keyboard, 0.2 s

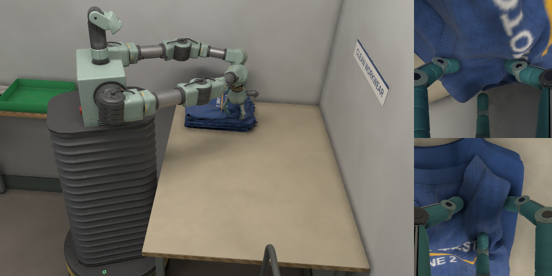R 188 1053 1687, 9 98 16, -56 18 -81, 60, tips 0 -38 147, 33 18 147, -34 19 146. L 205 1052 1867, 10 98 17, -99 8 8, 63, tips 0 40 147, 35 -22 147, -32 -19 146. Base. Camera 1936, 2 58 81, 100 -4 0

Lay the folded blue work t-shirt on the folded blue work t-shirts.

R> d2 f1 s1 l1 x3 thumb 0 2 0 index -3 -2 -1 middle 7 -4 -1 L> d2 f1 w1 x15 thumb 0 -11 -3 index -14 9 -3 middle 9 6 -3
